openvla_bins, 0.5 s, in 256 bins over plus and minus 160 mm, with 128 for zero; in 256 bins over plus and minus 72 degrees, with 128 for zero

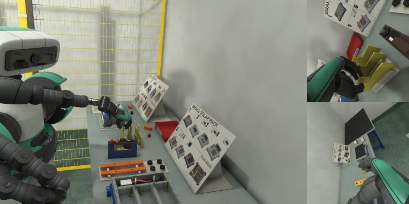R -94 39 269, 88 32 34, 2 69 -72, 96, tips 15 -12 123, 21 106 124, 4 106 125, -13 107 122, -28 104 102. L -170 140 1367, -15 64 75, -97 7 -24, 15, tips 15 -31 124, 24 -61 125, 6 -60 125, -10 -40 66, -21 -39 59. Base. Camera 700, 7 -94 -33

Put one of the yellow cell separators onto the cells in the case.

128 128 128 128 128 128 255 128 128 128 128 128 128 128 128 128 128 128 128 128 128 128 128 129 128 128 128 128 4 128 124 128 128 133 128 128 134 128 128 128 128 128 128 128 128 128 128
